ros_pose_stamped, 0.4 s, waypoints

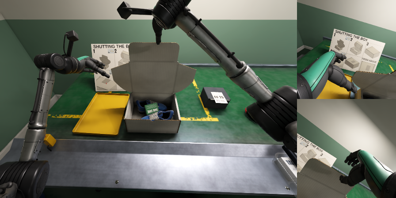R 644 -16 391, 58 0 -82, 82 0 58, 46, tips 15 16 124, 21 77 125, 4 77 125, -12 78 122, -28 80 110. L 650 230 234, 36 -67 -65, -88 -48 1, 96, tips 15 12 123, 21 -103 125, 4 -104 125, -12 -101 123, -28 -100 105. Base. Head 2 35. Camera 139 3 513, 75 3 -66, 3 -100 0
right_pose: {position: {x: 0.6437, y: -0.0158, z: 0.3914}, orientation: {x: 0.673, y: 0.675, z: 0.215, w: 0.214}}
right_gripper: {position: 0.0458}
right_thumb: {thumb_x: 0.0151, thumb_y: 0.0163, thumb_z: 0.1244}
right_index: {index_x: 0.0209, index_y: 0.0771, index_z: 0.1253}
right_middle: {middle_x: 0.0042, middle_y: 0.0771, middle_z: 0.1253}
right_ring: {ring_x: -0.0123, ring_y: 0.0783, ring_z: 0.1216}
right_little: {little_x: -0.0275, little_y: 0.0798, little_z: 0.1096}
left_pose: {position: {x: 0.6500, y: 0.2304, z: 0.2342}, orientation: {x: 0.782, y: -0.463, z: 0.358, w: 0.216}}
left_gripper: {position: 0.0960}
left_thumb: {thumb_x: 0.0149, thumb_y: 0.0119, thumb_z: 0.1231}
left_index: {index_x: 0.0206, index_y: -0.1029, index_z: 0.1251}
left_middle: {middle_x: 0.0038, middle_y: -0.1039, middle_z: 0.1254}
left_ring: {ring_x: -0.0124, ring_y: -0.1010, ring_z: 0.1226}
left_little: {little_x: -0.0284, little_y: -0.1000, little_z: 0.1046}
base: {forward: 0.0000, left: 0.0000, turn_left: 0.000}
head: {pan: 0.035, tilt: 0.611}

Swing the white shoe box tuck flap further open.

right_pose: {position: {x: 0.6470, y: -0.0126, z: 0.3713}, orientation: {x: 0.673, y: 0.675, z: 0.215, w: 0.214}}
right_gripper: {position: 0.0405}
right_thumb: {thumb_x: 0.0151, thumb_y: 0.0185, thumb_z: 0.1244}
right_index: {index_x: 0.0209, index_y: 0.0751, index_z: 0.1253}
right_middle: {middle_x: 0.0042, middle_y: 0.0749, middle_z: 0.1253}
right_ring: {ring_x: -0.0123, ring_y: 0.0763, ring_z: 0.1217}
right_little: {little_x: -0.0275, little_y: 0.0778, little_z: 0.1096}
left_pose: {position: {x: 0.6500, y: 0.2305, z: 0.2342}, orientation: {x: 0.782, y: -0.463, z: 0.358, w: 0.216}}
left_thumb: {thumb_x: 0.0150, thumb_y: 0.0125, thumb_z: 0.1231}
left_index: {index_x: 0.0207, index_y: -0.1062, index_z: 0.1239}
left_middle: {middle_x: 0.0039, middle_y: -0.1068, middle_z: 0.1255}
left_ring: {ring_x: -0.0125, ring_y: -0.1072, ring_z: 0.1211}
left_little: {little_x: -0.0284, little_y: -0.1043, little_z: 0.1024}
